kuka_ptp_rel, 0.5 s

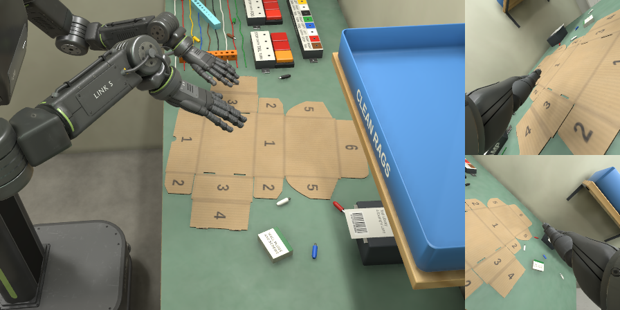R joints 114 64 -106 119 70 -69 60, 515 -241 1132, 0 0 -100, 100 0 0, 25, tips 50 86 62, 22 119 84, 4 129 85, -15 122 82, -33 100 75. L joints 15 24 -18 104 36 -58 -8, 551 148 913, 22 -13 -97, -83 50 -26, 24, tips 47 -87 63, 22 -119 83, 4 -129 86, -15 -121 82, -33 -103 72. Torso joints 789. Base. Camera 521 -998 1835, 6 69 -72, 100 -9 0

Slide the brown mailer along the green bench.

R: PTP_REL {A1 -7.72, A2 -5.41, A3 4.66, A4 -1.07, A5 -6.92, A6 0.70, A7 -2.31}
R: GRIP(21.2)
R: SET_index({index_x -0.3, index_y 1.0, index_z -2.0})
R: SET_middle({middle_x -0.2, middle_y -3.0, middle_z 2.2})
L: PTP_REL {A1 0.07, A2 0.01, A3 0.00, A4 -0.02, A5 0.04, A6 -0.06, A7 0.01}
L: GRIP(24.9)
